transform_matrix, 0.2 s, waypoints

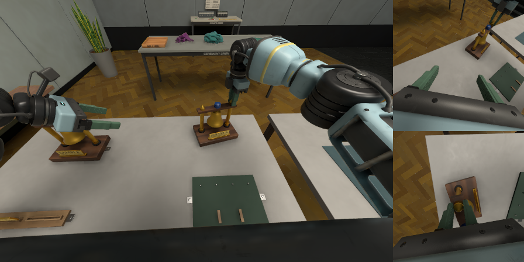R 666 -191 1008, 0 -1 -100, -98 -20 0, 22. L 487 261 1087, 53 -55 -64, -72 -70 1, 90. Base. Camera 166 -4 1364, 67 -3 -74, -4 -100 0
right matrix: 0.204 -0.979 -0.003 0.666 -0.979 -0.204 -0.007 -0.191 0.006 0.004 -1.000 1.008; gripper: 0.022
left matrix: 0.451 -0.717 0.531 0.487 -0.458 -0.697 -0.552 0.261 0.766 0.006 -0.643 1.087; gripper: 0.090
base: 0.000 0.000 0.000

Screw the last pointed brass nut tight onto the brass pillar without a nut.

right matrix: 0.145 -0.989 -0.003 0.666 -0.989 -0.145 -0.007 -0.191 0.006 0.004 -1.000 1.008; gripper: 0.013
